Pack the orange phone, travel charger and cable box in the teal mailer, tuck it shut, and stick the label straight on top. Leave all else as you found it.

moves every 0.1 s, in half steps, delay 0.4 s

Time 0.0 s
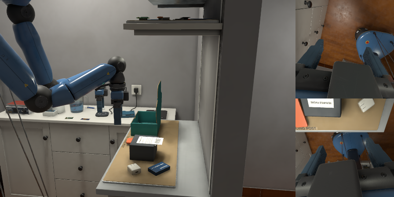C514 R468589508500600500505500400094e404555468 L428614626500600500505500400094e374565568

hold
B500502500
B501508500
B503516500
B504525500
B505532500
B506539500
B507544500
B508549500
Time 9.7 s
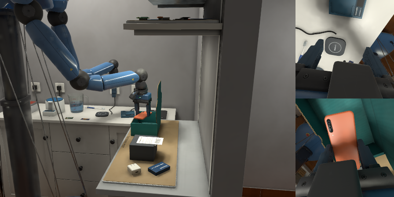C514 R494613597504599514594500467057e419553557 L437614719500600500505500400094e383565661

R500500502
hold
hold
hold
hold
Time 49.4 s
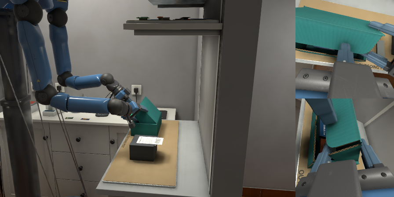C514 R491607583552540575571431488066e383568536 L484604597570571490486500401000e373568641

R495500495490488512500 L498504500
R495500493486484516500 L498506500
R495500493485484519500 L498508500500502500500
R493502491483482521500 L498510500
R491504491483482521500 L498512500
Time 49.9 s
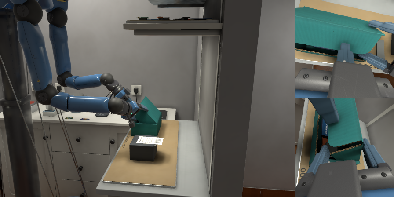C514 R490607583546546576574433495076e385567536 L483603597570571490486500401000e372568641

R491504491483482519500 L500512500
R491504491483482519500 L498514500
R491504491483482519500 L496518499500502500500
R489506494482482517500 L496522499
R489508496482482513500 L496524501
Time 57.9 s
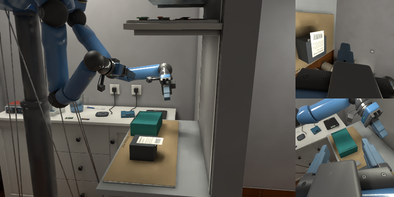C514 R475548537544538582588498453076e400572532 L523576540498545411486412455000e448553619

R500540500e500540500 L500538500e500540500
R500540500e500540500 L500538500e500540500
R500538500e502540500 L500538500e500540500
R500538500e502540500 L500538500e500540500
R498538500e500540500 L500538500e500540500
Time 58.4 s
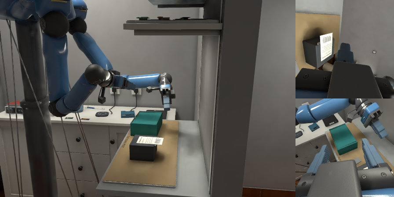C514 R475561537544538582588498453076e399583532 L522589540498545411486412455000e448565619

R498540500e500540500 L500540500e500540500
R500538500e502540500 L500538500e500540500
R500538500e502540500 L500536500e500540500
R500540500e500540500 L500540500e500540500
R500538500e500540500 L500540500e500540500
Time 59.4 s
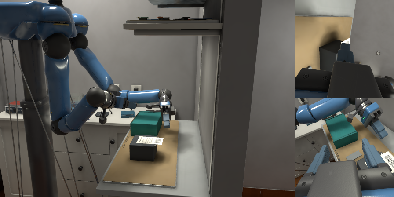C514 R475583537544538582588498453076e399606532 L523611540498545411486412455000e448587619

R500514500e505526495 L500516500e500526500
hold
hold
hold
hold
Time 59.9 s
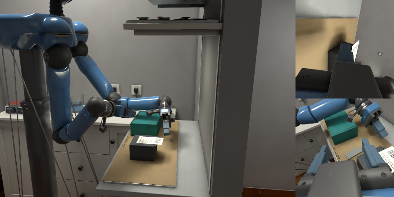C514 R475591537544538581588498453076e400616531 L523619540498545411486412455000e448597619

hold
L495500493493504505527
L489498483485506508530
L486496474480510513500
L483496470476512516500
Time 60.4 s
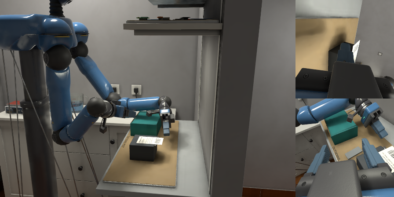C514 R475591537544538582588498453076e400615532 L523619540498545411486412455000e448597619

L484496474478510514500
L489496481481508511500
L495496491
hold
L498500500
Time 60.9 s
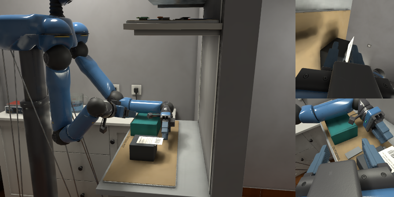C514 R475591537544538582588498453076e400615532 L519618533486527405494404473030e452593617

hold
L500500498
L496500484
L489500471
L489500465
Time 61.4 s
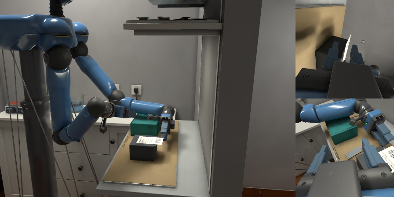C514 R475591537544538582588498453076e400615532 L518618532484523404496403478030e454592616

L491500465
L494500473
L497498482500500500484
L498488490
L499480496
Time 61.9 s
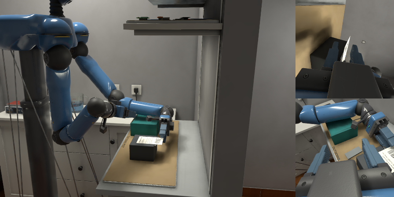C514 R475591537544538582588498453076e400615532 L516618525484523404496403478030e453591613

L498486500
L498494500
hold
L500500500500500500486
hold
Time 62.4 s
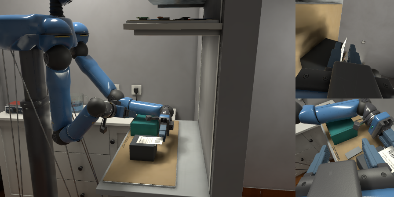C514 R475591537544538582588498453076e400615532 L516615522484523404496403477014e453591611

hold
hold
hold
hold
hold
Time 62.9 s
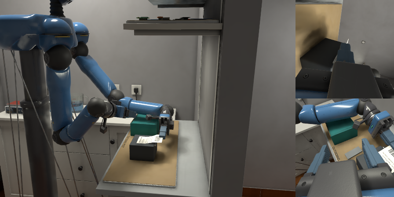C514 R476591537544538582588498453076e400615532 L516615522483523404496403477000e453591611

hold
hold
L500490500
L500482500
L500474500
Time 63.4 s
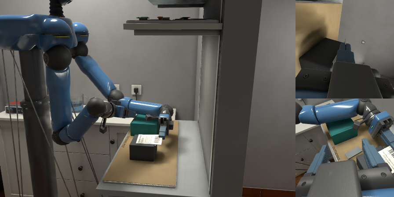C514 R475591537544538582588498453076e400615532 L515615522484523404496403477000e453591611

L500466502
L499454508502496502500
L497450519507492503500
L490468542515486504500
L487488561523478505500
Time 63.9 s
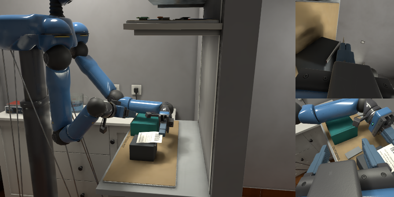C514 R475591537544538582588498453076e400615532 L516610522484523404496403477000e453591612

L486496569523474505500
L486496569521472505500
L488498569521470505500
L488498569519468503500
L489496571516466501500
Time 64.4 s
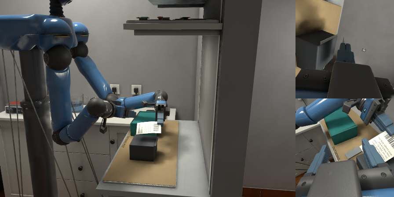C514 R475591537544538582588498453076e400615532 L513603535498537407505407463000e443601618

L489496573514466502500
L489496573512466500500
L489496571510466498500
L489496571508464497500
L489496573505464495500
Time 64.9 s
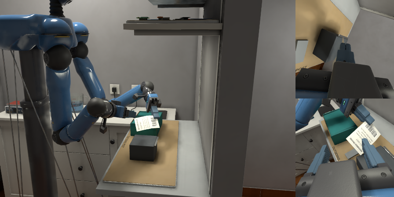C514 R475591537544538582588498453076e400615532 L510602555525553419521415451000e429609626

L487496571503464493500
L489496571501464492500
L489496573498464490500
R501500504500500500473 L487496573498464490500
R509504521496504503500 L487498571496464488500
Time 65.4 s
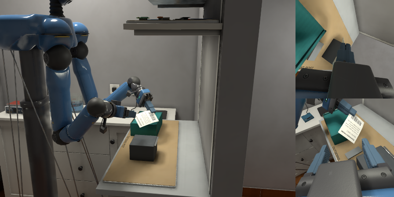C514 R475591537544538582588498453076e400615532 L507601575552556436535417456000e413614632

R521508543493506507460 L486500569494466487500
R533512566490510512460 L486504567491468483500
R539514583488514514460 L486506567491468481500
R540514591488516514460 L486510567489468481500
R540514591486518514460 L486512565487470482500
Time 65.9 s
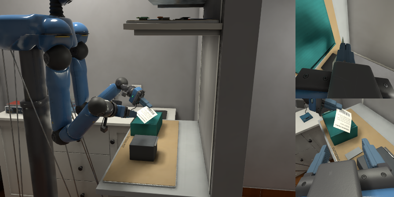C514 R478592542545541580587500451072e398615532 L503600594576548456538412472000e393615638

R538512589486518512471 L485518559489474479500
R536512589486518512500 L488522552489478479500
R536512589486520512500 L493530531492486487500
R537510591485522510500 L498536510
R537510591485522508500 L500532502
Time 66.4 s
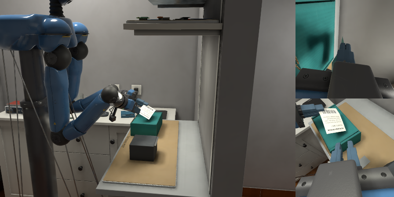C514 R488596566549556566579504439000e399615530 L499603612593529476527404491000e370611643

R532514588487520508500 L500522500
R520526562491514505500 L500510500
R509536531496508501500
R501526508
R500510500500500500500
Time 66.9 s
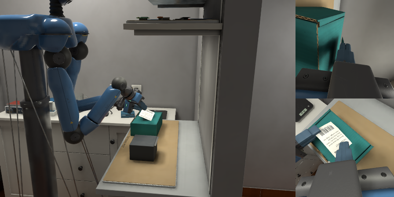C514 R498601593554570546564501424000e415614536 L498611617596522481522403496000e364609644

L500500498
hold
hold
hold
L498498500500500500513
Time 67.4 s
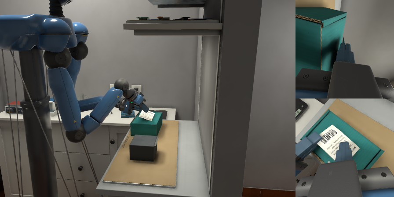C514 R499605595555571544563500422000e414614537 L498611616596522481522403496000e364609644

hold
L500500500
hold
hold
hold
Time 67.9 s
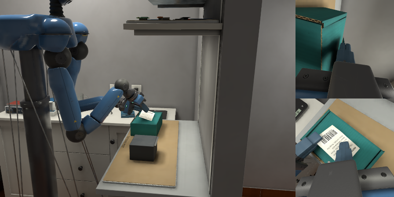C514 R499605595555571544563500422000e414614537 L498611616596522481522403496000e364609644

R500506498
R500518500
R500530500
R498540500
R498540500
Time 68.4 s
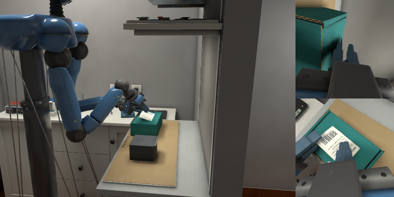C514 R499606595555571544563500422000e414614537 L498611616596523481522403496013e364609644

R500530500
R500520500
R500514500
R500512500
hold
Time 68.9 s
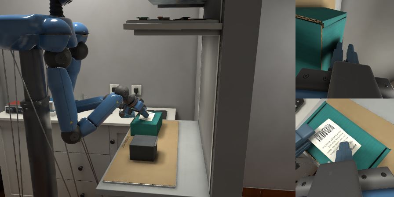C514 R499615595555571544563500422000e408615533 L498611616596523481522403496013e364609644

hold
hold
hold
L502500500
L504500499
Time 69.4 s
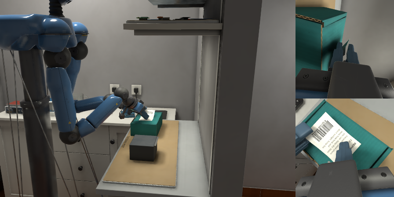C514 R499616595556570545563500422000e408615533 L498611616596522481522403496013e364609644

hold
hold
hold
L494500503
L486498504
L475496506
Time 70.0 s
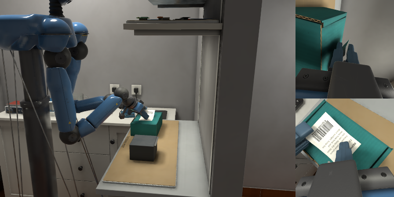C514 R499616595556570545563500422000e408615533 L498611616596522481522403496013e365609644

L463494508500500500540
L445480513500500500540
R500510500 L432464517500500498540
R500500500 L422470518502500500540
R501488504 L420484521503498504540
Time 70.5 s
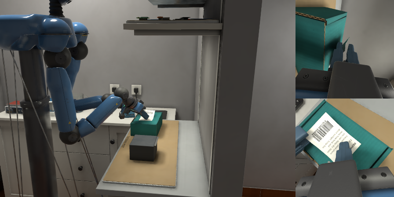C514 R499616595556570545563500422000e408615533 L490610618596523481522403496013e358607645

R505480519 L432496519500498502540
R508482535 L450506514500500500540
R508496541 L473506508500500500540
R508508537 L492502503
R505516521
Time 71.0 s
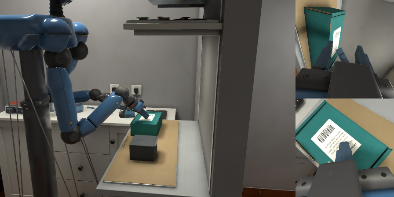C514 R499614597555570545563500422000e410615535 L472605622595524482523403495054e338593651

R503518506
R500516500
R498510498
hold
hold
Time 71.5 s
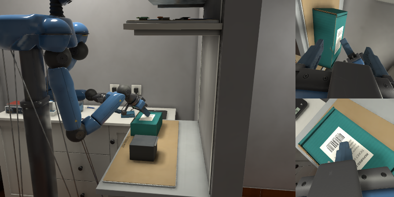C514 R501616605555570544563500422000e413614538 L468606624595524482523403495094e334589650

R500500500
R500488502
R503480520
R506482536
R506496541
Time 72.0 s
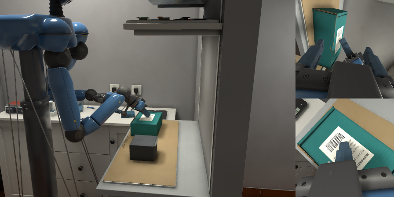C514 R501616605556570545563500422000e413615537 L468606624595524482523403495094e334589650

R508508537
R505516521
R501518506
R498516500
R500510498
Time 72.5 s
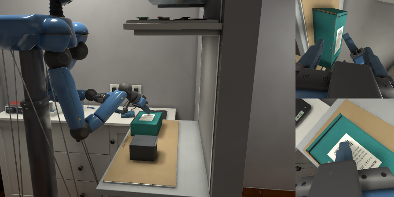C514 R503614613555571544563500422000e418613543 L468606624595524482523403495094e334589650

hold
hold
hold
hold
R500504498
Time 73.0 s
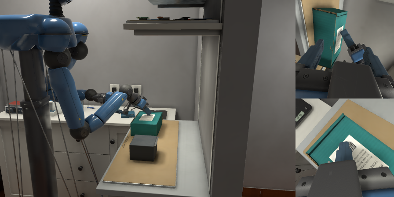C514 R503616614556570545563500422000e417613542 L468605623596524482523403495094e334589650

R500496498498500502510
R500484498498500502506
R500466498500500502540
R501446492498500502540
R503432483496498501540
R506426473494496503540
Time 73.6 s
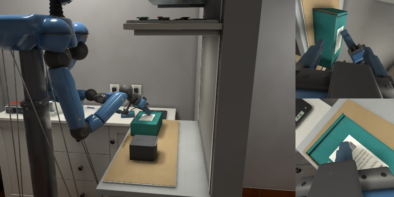C514 R503615614555571544563500422000e418613543 L468606624595524482523403495094e334589650

R507426465495496505540
R505440469494496503540
R503458477494498503540 L500500500
R502476488498500502540
R501492496500500500532
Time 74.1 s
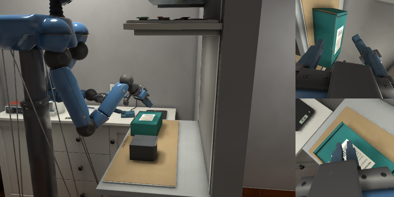C514 R504596608552573543565499424033e428610549 L468606624595524482523403495094e334589650

hold
hold
hold
hold
hold
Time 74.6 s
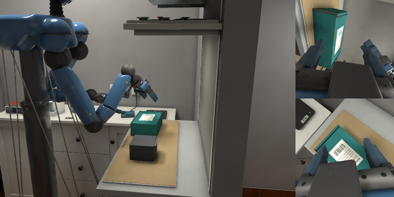C514 R504591605551575542565498424094e432608550 L468606624595524482523403495094e334589650

hold
hold
hold
hold
hold
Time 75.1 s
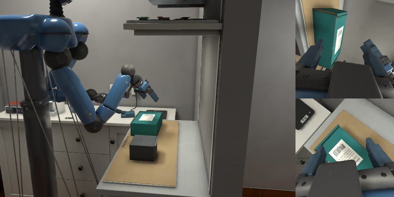C514 R504591605551575542565498424094e432608550 L468606624595524482523403495094e334589650

hold
hold
hold
hold
hold
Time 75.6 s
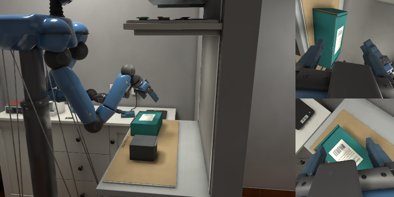C514 R504591605551575542565498424094e432608550 L468606624595524482523403495094e334589650

done
